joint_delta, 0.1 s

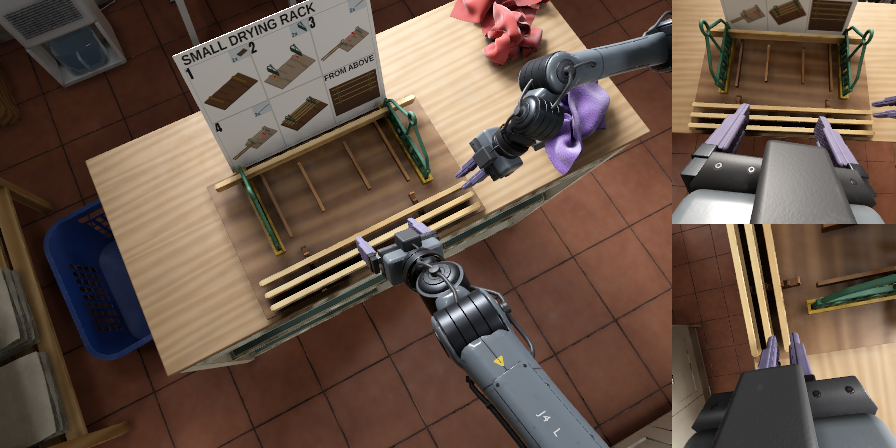R joints 29 4 -54 86 -61 -57 59, 415 125 967, 20 38 -90, 87 -49 -1, 18. L joints 76 86 -103 116 -24 -8 73, 484 367 1090, 57 -32 -76, -57 -82 -9, 94. Torso joints 762. Base. Camera 451 585 1880, 15 -23 -96, -83 -56 0

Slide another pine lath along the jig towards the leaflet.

R506500474470554515463500 B500500500
